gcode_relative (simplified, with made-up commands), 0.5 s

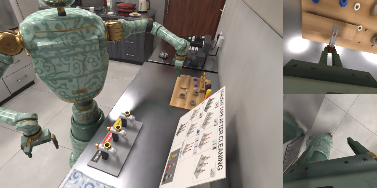R 327 -249 822, 0 0 -100, 0 -100 0, 110. L 180 637 970, 0 1 -100, 72 -69 -1, 14. Base. Camera 959 -31 1561, -71 35 -61, 43 90 2

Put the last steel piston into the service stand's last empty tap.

T2 G91 G1 X52.4 Y-103.1 Z21.2 A-0.3 B0.1 C-0.9 S8.1
